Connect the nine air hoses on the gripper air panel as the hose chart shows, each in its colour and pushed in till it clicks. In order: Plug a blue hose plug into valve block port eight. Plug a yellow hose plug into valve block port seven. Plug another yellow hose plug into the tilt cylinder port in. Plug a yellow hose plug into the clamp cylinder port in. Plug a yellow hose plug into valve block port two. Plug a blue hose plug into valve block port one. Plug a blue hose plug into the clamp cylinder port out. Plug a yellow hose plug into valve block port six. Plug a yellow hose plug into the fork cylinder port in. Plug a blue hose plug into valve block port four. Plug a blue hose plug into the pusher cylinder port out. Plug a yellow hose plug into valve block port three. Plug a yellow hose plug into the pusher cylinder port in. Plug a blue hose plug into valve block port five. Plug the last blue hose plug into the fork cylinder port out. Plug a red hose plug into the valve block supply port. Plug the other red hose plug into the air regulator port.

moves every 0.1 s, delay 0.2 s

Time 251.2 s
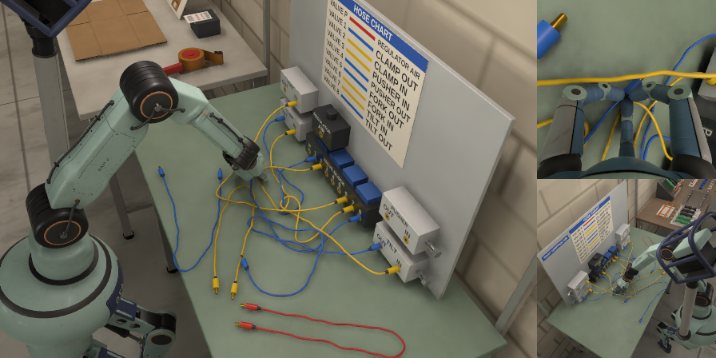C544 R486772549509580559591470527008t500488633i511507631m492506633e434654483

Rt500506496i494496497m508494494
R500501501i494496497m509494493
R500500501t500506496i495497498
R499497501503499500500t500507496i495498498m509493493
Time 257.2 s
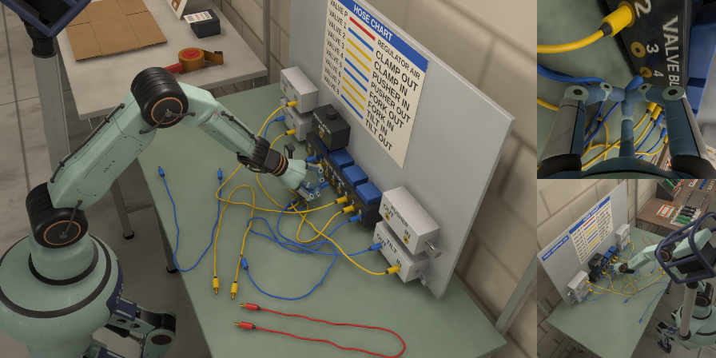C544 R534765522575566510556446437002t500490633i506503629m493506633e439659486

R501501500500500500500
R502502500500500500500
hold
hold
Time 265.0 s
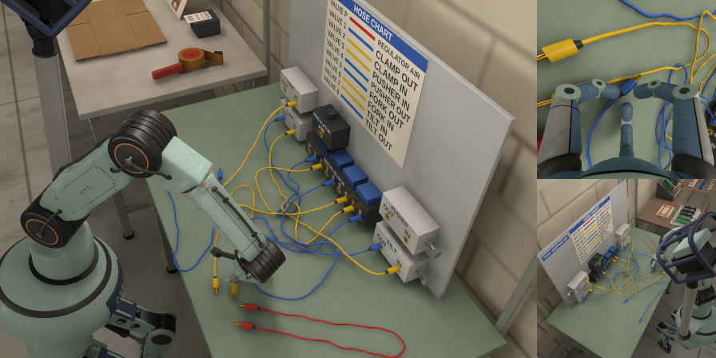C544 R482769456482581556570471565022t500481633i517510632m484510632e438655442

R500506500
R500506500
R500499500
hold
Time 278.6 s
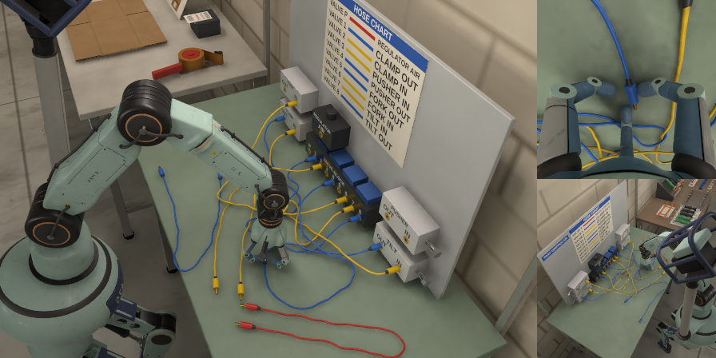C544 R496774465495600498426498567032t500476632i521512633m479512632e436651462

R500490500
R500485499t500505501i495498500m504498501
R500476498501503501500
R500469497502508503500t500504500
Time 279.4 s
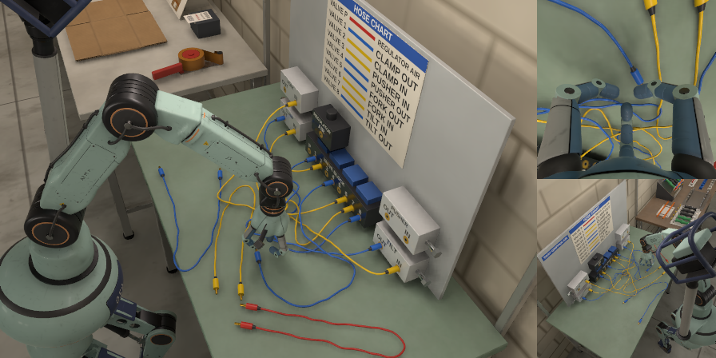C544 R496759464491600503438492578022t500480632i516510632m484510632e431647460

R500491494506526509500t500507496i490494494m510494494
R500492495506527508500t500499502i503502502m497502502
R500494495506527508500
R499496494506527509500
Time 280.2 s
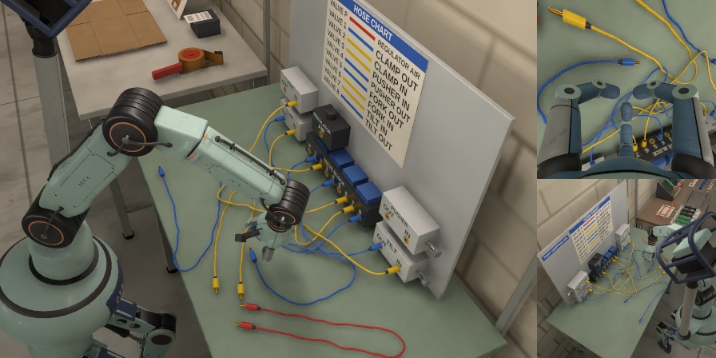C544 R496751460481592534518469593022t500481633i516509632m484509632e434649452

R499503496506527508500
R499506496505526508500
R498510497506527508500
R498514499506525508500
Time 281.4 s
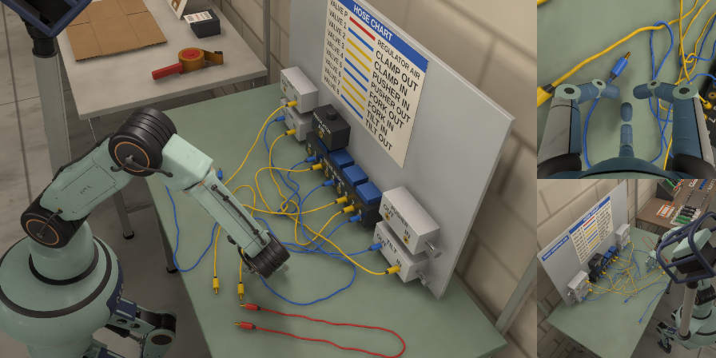C544 R495767460498581559586471543022t500481633i516510632m483510632e438654443

hold
hold
R499495500500499500500
R497491500500497500500
R495489500499493500500
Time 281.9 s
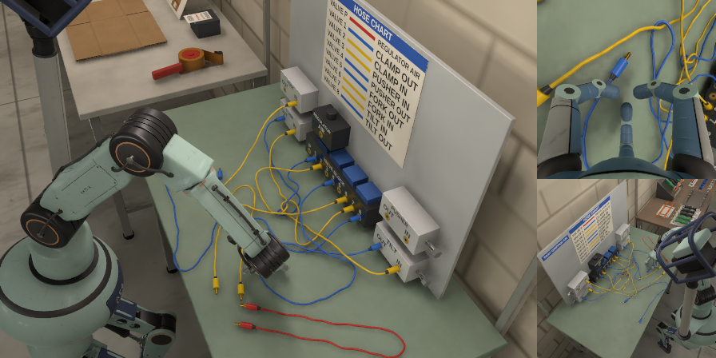C544 R495767460498581559585470543022t500481633i516510632m483510632e438654443

R492490500500488500500
R490496501500485500500
R490503502500485500500
R492508504500490500500
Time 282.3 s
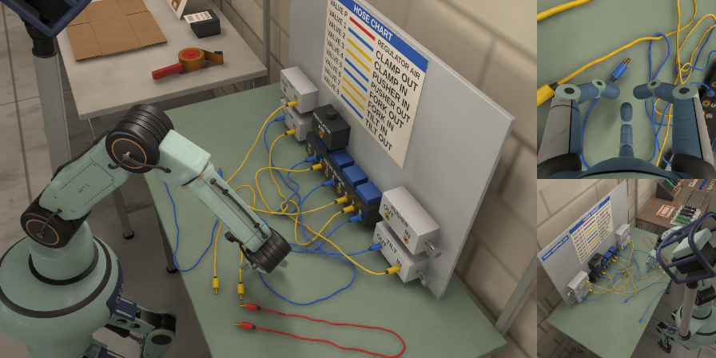C544 R492763460492581558580471551022t500481633i516510632m483510632e437653444

R494510504500495500500
R497509503500498500500
R499506502
R500503501
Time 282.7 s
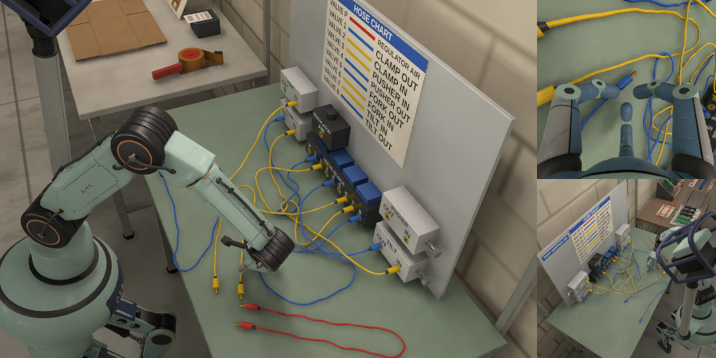C544 R488765462484581556572470563022t500481633i516510632m483510632e438655444

hold
hold
hold
R501502500
R501504501
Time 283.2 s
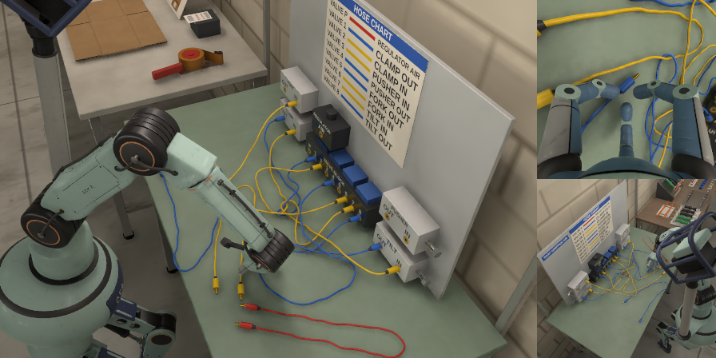C544 R488767462483581556571470564022t500481633i516510632m483510632e439655445

R501505502
R500505502
R499505502
R499506501
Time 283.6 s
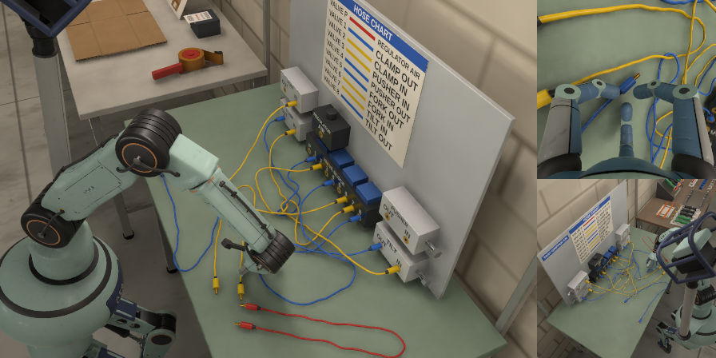C544 R488769463483581556571470564022t500481633i516510632m483510632e440656445

R500506500
R501506499
R500506500
R500505500
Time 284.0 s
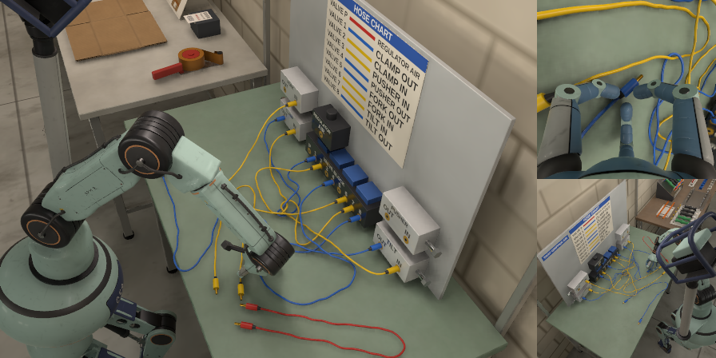C544 R488771463483581556571470564022t500481633i516510632m483510632e441657444

R500500500
hold
hold
hold
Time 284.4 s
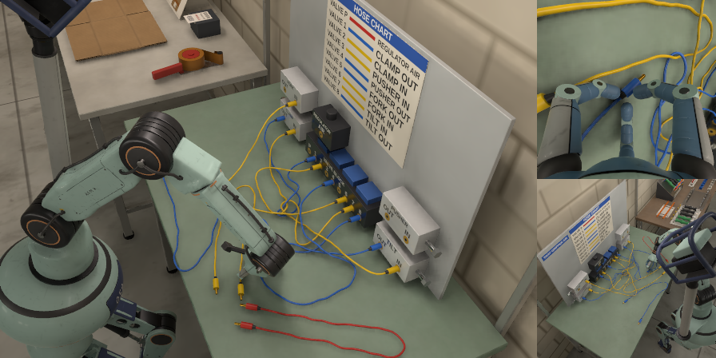C544 R488772463483581556571471564022t500481633i516510632m484510632e442658444

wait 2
R500501500t500505500i496498500m504497500
R500502500
Rt500505500
Rt500504500i496497500m504497500
Rt500499500i501500500m504498500
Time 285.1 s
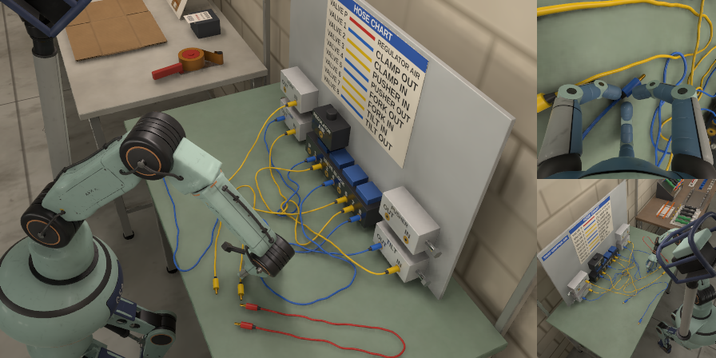C544 R488772463483581556571470564016t500485632i514508632m486509632e442658444

Rm504498500
R500502501m504498500
Rm504497500
Rm504497500
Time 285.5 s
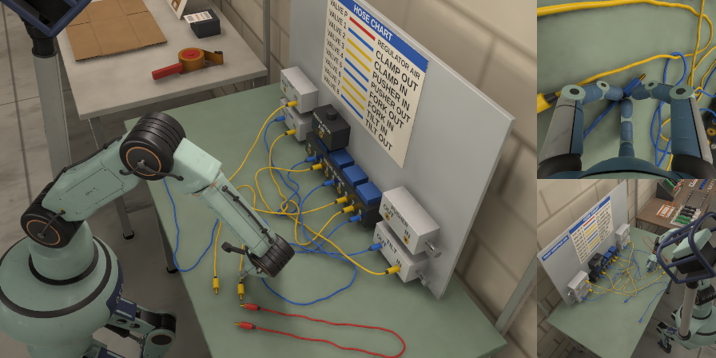C544 R488772463483581556571470564012t500486633i514508632m490506632e442658444

Rt500501500i499500500m501499499
Rt500503499i496498498m503498497
Rt500503498i495498497
Rt500503499m504498497
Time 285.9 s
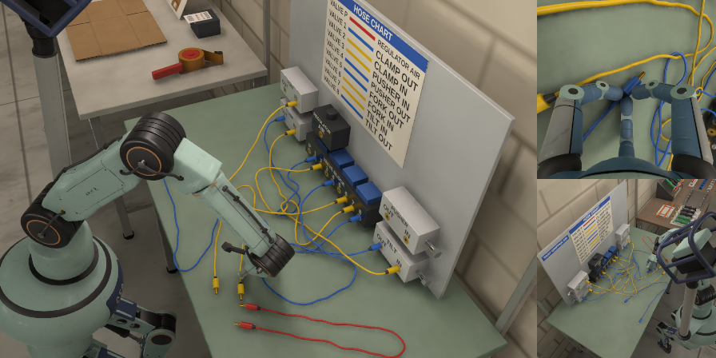C544 R488772463483581556571471564010t500485632i515508632m493504633e442658444

hold
Rt500503499i497498499m504497497
Rm504497496
Rm504497497
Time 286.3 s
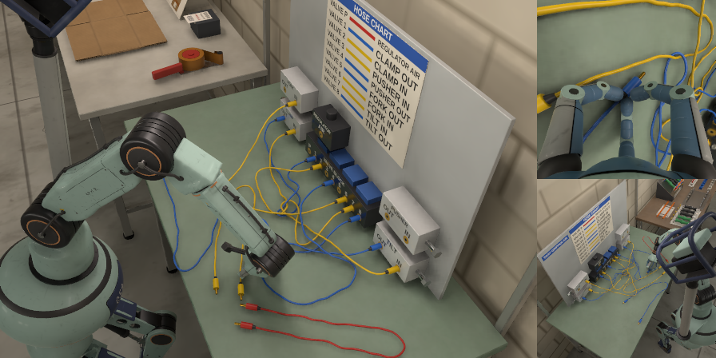C544 R488772463483581556571471564008t500486632i512507630m493505633e442658444

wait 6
R500499500
R500497500503500502500
R500495500508501503500t500504498i497498500m505496496
R501493500512501503500i497498499m506496495
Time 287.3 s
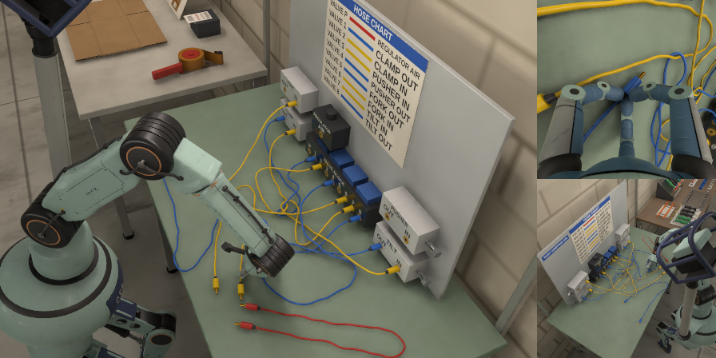C544 R488772463483581556571470564007t500487632i511506630m493505633e442658444

R501490499513500503500t500505498i496498499m506495495
R502484499509500503500t500505497i496498498m507495494
R504478499504502501500t500506497i496498498m508494494
R508471498501507500500t500504498i499500500m506495496
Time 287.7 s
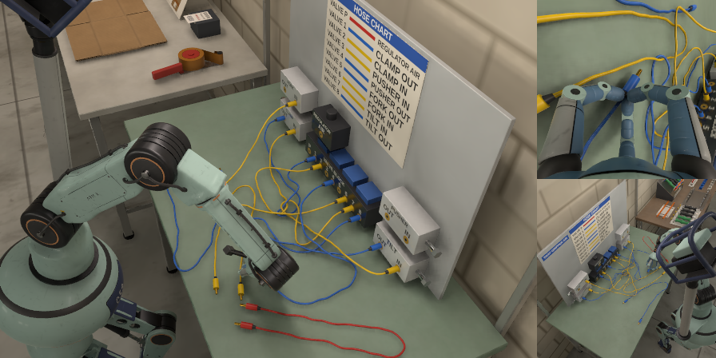C544 R488768463480570569573464558004t500488632i508505629m494506633e444661441

R514467496500512500500t500503499i500500501m505495497
R520466495500518500500t500504498i499500500m506494495
R524467495501523500500t500505497i497499498m507494494
R526470495501526500500m508493493
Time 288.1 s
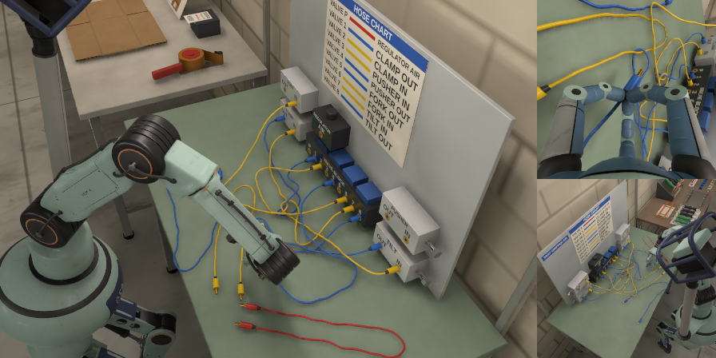C544 R493755462489569572580464547003t500489632i508504630m494506633e440657440

R527474495500527500500
R527477496500527500500t500506497i496498498
R528479496500528500500t500506496i495498497m509492492
R529481496500527499500t500507495i494497496m510492491
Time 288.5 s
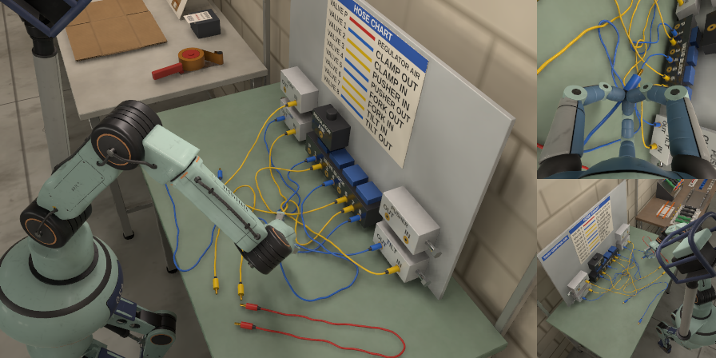C544 R506742460517568571592464513003t500489632i508504630m494506633e432649442

R529483497499527499500t500508495m511491490
R532485498499528500500
R533487499500528500500
R536490500500527499500
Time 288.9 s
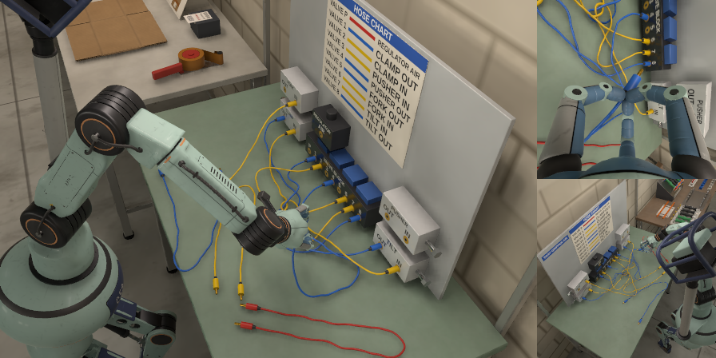C544 R519734458543568558590464476002t500489632i507503629m494506634e425643446

R538492501499526499500
R542497503499524500500
R545501505499522499500
R542506506499516499500
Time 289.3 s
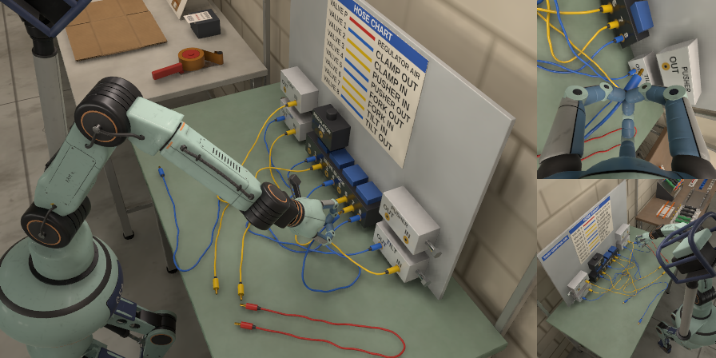C544 R536730458562568538574464443002t500490632i507503629m494506634e423642450

R536510508499509499500
R528511507
R519510506500501499500
R511507504t500506496i496499498m510491492
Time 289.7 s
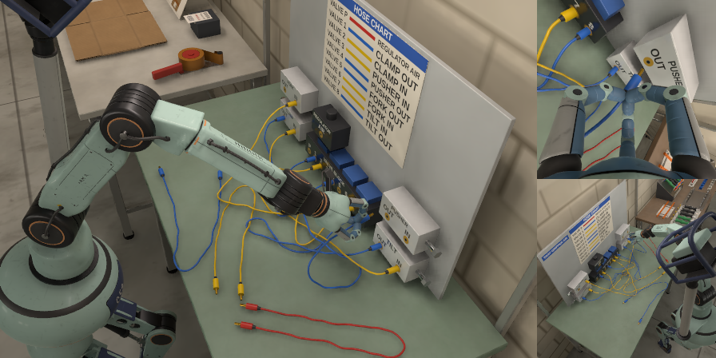C544 R552733460569569524561464430002t500490632i507503629m494506634e432648453

R507505503t500506497m509492493
Rt500505497i497500499m508492493
hold
Rt500506496
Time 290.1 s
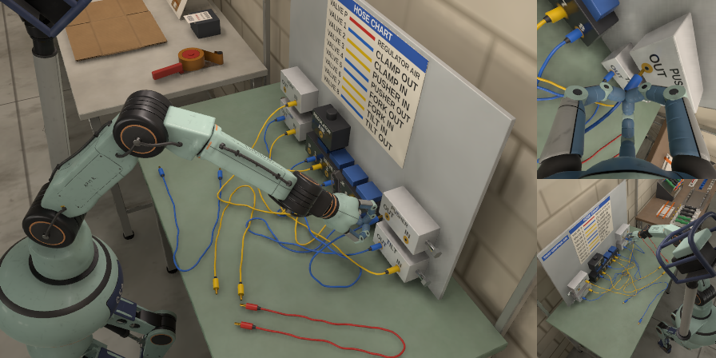C544 R557736462569568524561464429002t500490632i507503630m495506634e437652454

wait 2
Rt500505497
R500498502500502501500m508492493
R501496503499503501500i497500499
R501495504499504500500m507493494
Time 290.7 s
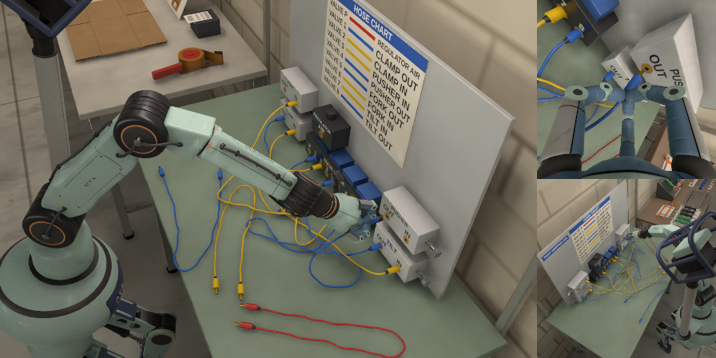C544 R557736462569568524561463429002t500490633i507503630m495506634e437652454

R502496503500504500500
R503499501
R504503500
R503504499
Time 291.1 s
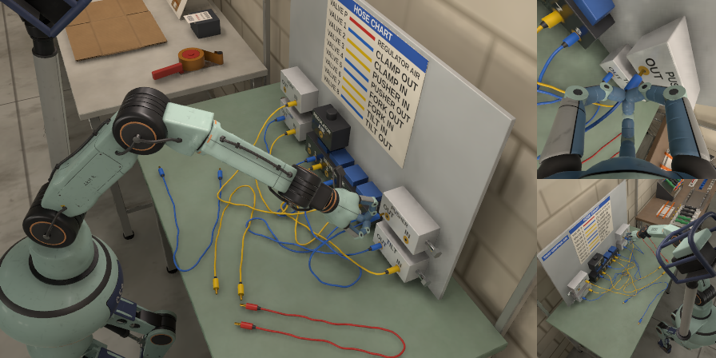C544 R557734463570569520557463427002t500490633i508503630m495506634e436651455

R503503499
R504503499
R504503499
R504501500500500499500
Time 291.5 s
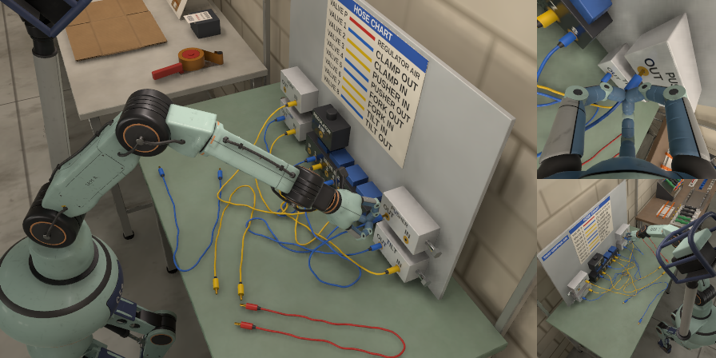C544 R559735463570569520557464426002t500490633i508503630m495506634e438653455

R504500501m508492493
R504499503t500506496i496499498m509492492
R505499503
R501501500
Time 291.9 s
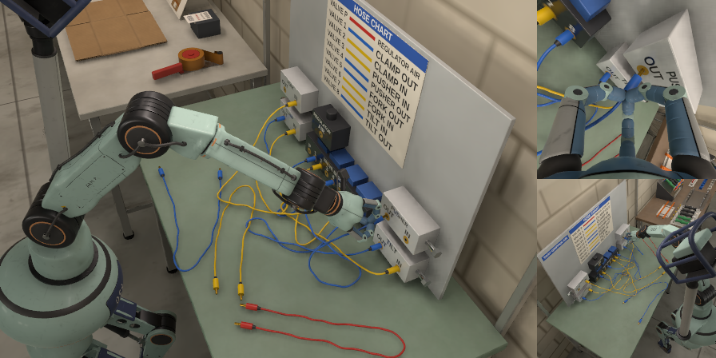C544 R560736462570568520557463426002t500490633i507503630m494506634e439654455

R501502500m510492492
hold
hold
hold
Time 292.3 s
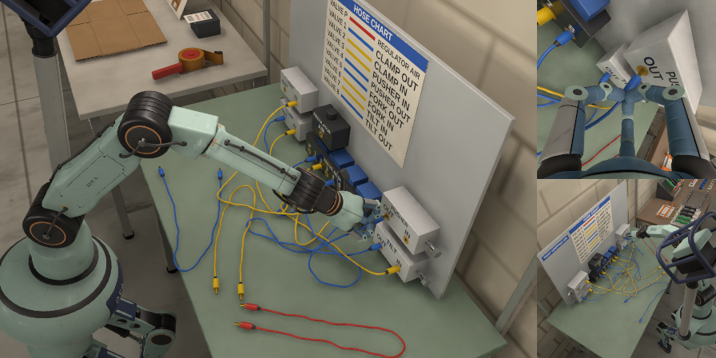C544 R560736462570568520556463426002t500489633i507502630m494506634e439654455

hold
R500501501
R499501500t500508495i495498497m512491490
R497500499t500507496i495499498m511491491
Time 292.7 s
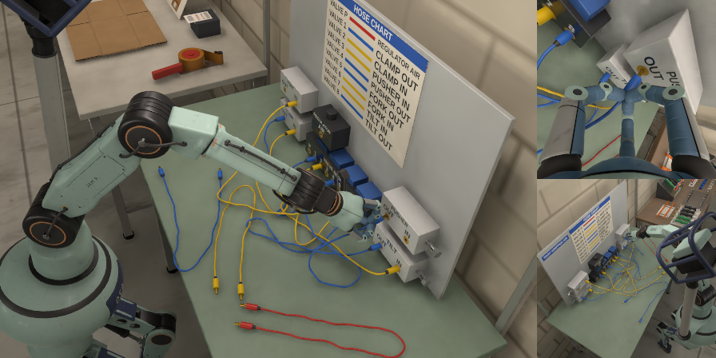C544 R560736462570568520556463426002t500489633i507502630m494506634e439654455

R495500498t500506496i497500498m509492492
R494500498i496500498
R494500498t500506496
R495499499
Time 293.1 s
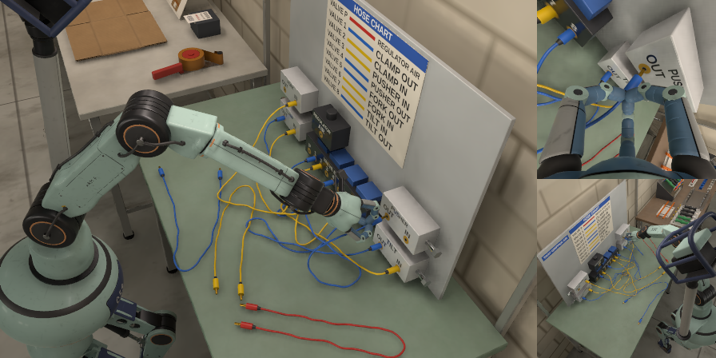C544 R559736462570568520556463426001t500490633i507502630m494506635e438653455

R496499499
hold
hold
hold
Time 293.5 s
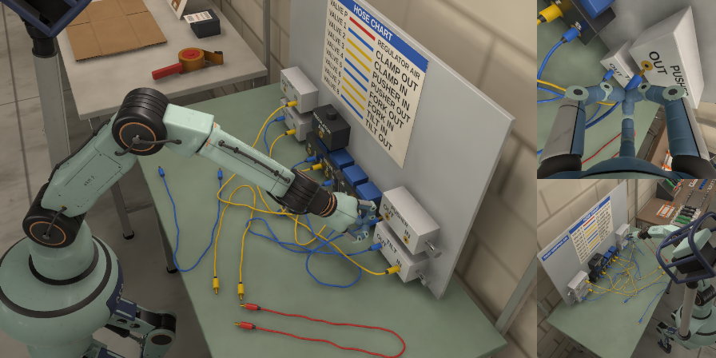C544 R556736461570568520556463426001t500490633i507502630m494506635e436651455

R501500501
R502499503500501500500i497500499m509492493
R502498504t500505497m508492493
R502497504500501500500
R503498503
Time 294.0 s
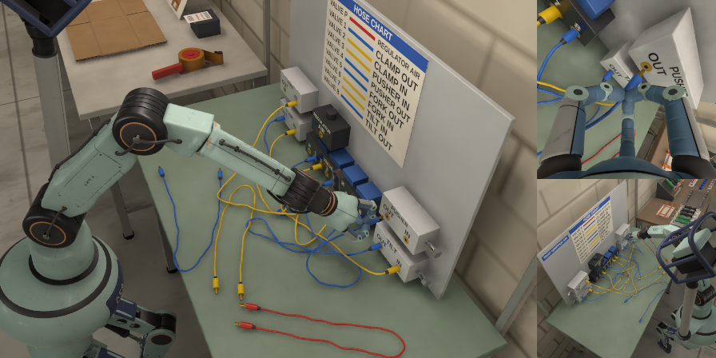C544 R557736462570568519556463426001t500490633i507502630m494506635e437651455

R504501501
R504503499
R504503498
R504503498
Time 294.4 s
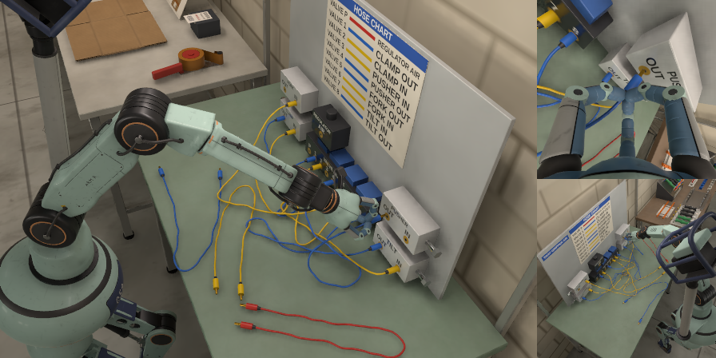C544 R558736463571568519555463425001t500490633i507502630m494506635e437652455

R503503499
R503502500
R503500501
R503498502
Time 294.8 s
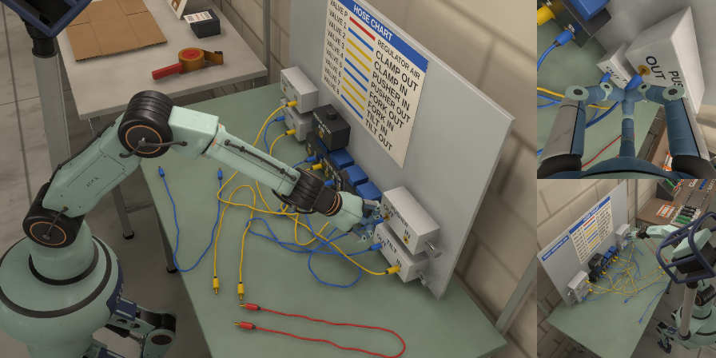C544 R560737462571568519555463425001t500490633i507502630m494506635e439653455

R502497502500500499500
R502497502t500506496m509492492
Ri496499498
Rt500507496i495499497m510491491
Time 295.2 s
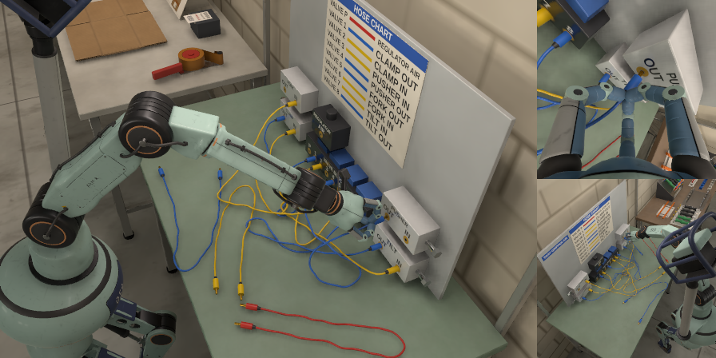C544 R560736462571568519555463425001t500490633i507502630m494506635e439654455

hold
hold
R505498502
R507496503500500499500t500509494i493498495m513490489
R508497504m513490488
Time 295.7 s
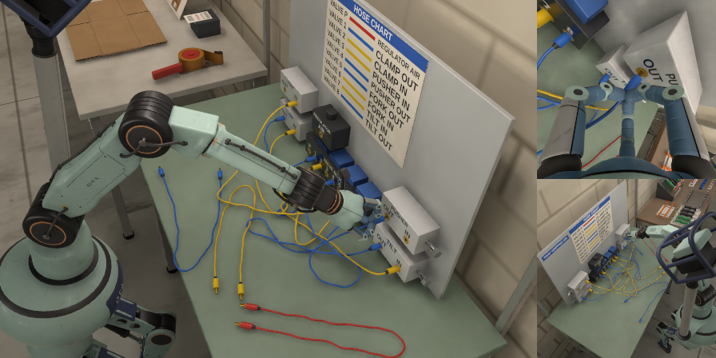C544 R560736463571568519555463425001t500490633i507502630m494506635e439654455

R508498504i493497495
R509498504
R510500505
R510501505
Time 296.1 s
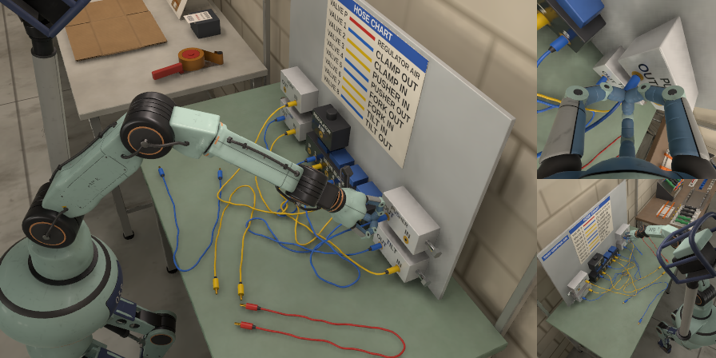C544 R562735464571568519555463425001t500490633i506502630m494506635e440654456

R509501505
R507500504
hold
hold
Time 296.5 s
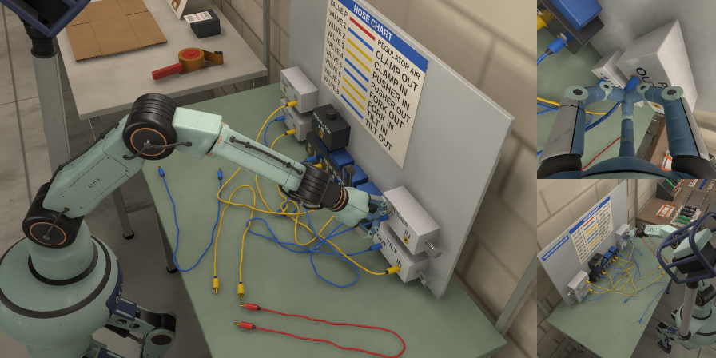C544 R563735464571568519555463425001t500489633i506502629m493506635e441655456

R504500503t500508494i495499496m513491489
R502500501t500503497i501502500m505495494
R501500501t500496499i507505502m496500497
R500499501t500494500i509507503m493502498
R498498500t500493501m492503499
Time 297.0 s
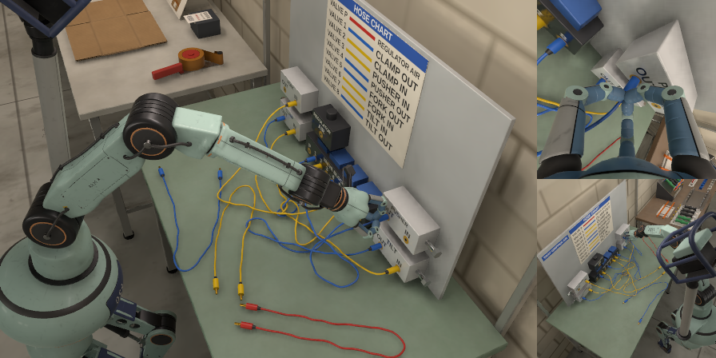C544 R563735464571567519555463425002t500489633i506502629m493506635e441655456

R495496499t500496501m493503500
R492490497i502501501m497501500
R489483495501501500500t500498500i502501501m498501500
R483477494501502499500i502501500
